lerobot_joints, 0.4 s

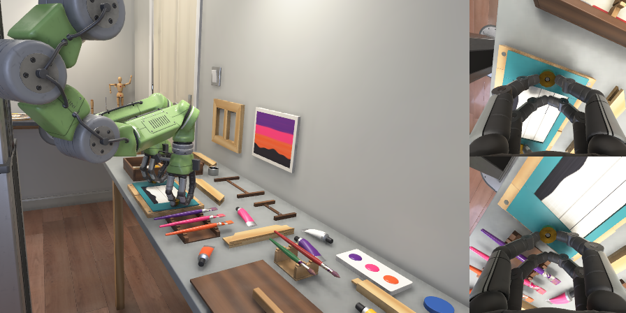R joints -30 -45 76 69 43 -124 29, 345 -45 36, 0 0 -100, 71 71 0, 20, tips 18 -17 146, 18 19 146, -18 5 142, -18 -5 142. L joints -6 -37 46 100 55 -142 -100, 338 168 37, -1 0 -100, 95 32 -1, 20, tips 19 17 145, 18 -19 146, -18 -5 141, -18 5 141. Torso joints 729. Base. Camera 4 -924 419, 49 84 -25, 87 -49 7
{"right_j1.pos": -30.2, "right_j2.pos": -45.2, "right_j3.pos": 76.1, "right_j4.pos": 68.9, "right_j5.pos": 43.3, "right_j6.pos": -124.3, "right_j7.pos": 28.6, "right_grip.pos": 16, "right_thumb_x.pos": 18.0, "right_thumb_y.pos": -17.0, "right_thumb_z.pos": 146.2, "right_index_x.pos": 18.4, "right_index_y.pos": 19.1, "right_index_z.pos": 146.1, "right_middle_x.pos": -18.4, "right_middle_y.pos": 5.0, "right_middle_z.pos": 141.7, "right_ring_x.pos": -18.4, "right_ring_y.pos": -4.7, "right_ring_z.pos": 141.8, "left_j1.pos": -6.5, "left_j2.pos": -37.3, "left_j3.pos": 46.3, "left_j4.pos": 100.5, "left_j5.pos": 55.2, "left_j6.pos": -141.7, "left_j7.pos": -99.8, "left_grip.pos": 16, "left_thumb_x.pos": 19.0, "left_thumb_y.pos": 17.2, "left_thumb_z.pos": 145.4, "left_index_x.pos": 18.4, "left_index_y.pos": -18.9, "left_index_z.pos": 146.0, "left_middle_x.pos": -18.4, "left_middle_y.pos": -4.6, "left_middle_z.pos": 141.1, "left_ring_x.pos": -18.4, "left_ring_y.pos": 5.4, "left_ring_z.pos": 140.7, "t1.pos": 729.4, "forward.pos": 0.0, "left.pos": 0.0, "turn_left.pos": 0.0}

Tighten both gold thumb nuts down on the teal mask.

{"right_j1.pos": -30.8, "right_j2.pos": -50.9, "right_j3.pos": 81.8, "right_j4.pos": 66.7, "right_j5.pos": 40.9, "right_j6.pos": -120.4, "right_j7.pos": 61.5, "right_grip.pos": 3, "right_thumb_x.pos": 18.6, "right_thumb_y.pos": 11.0, "right_thumb_z.pos": 131.5, "right_index_x.pos": 18.4, "right_index_y.pos": -20.0, "right_index_z.pos": 123.6, "right_middle_x.pos": -18.4, "right_middle_y.pos": -20.0, "right_middle_z.pos": 125.3, "right_ring_x.pos": -18.4, "right_ring_y.pos": 20.1, "right_ring_z.pos": 126.4, "left_j1.pos": -6.2, "left_j2.pos": -35.6, "left_j3.pos": 38.4, "left_j4.pos": 108.4, "left_j5.pos": 57.4, "left_j6.pos": -144.4, "left_j7.pos": -142.1, "left_grip.pos": 2, "left_thumb_x.pos": 17.9, "left_thumb_y.pos": -9.3, "left_thumb_z.pos": 132.3, "left_index_x.pos": 18.4, "left_index_y.pos": 19.7, "left_index_z.pos": 124.7, "left_middle_x.pos": -18.4, "left_middle_y.pos": 17.8, "left_middle_z.pos": 127.5, "left_ring_x.pos": -18.4, "left_ring_y.pos": -16.9, "left_ring_z.pos": 127.3, "t1.pos": 729.5, "forward.pos": 0.1, "left.pos": -0.2, "turn_left.pos": 0.0}
